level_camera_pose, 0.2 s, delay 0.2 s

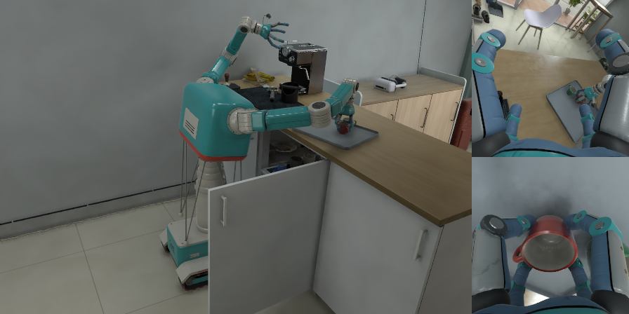R 551 733 1899, -1 100 -1, 81 1 58, 45, tips 0 -30 122, 28 0 123, 0 28 122, -29 0 123. L 268 371 2320, 97 24 -8, 22 -95 -24, 120, tips 0 67 123, 66 0 123, 0 -66 123, -67 0 123. Base. Camera 1618, 1 43 90, 100 -3 0
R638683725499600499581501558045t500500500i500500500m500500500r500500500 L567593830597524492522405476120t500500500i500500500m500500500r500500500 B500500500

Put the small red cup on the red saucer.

R637676725508600503581492558030t500512496i481500493m500482493r519500493
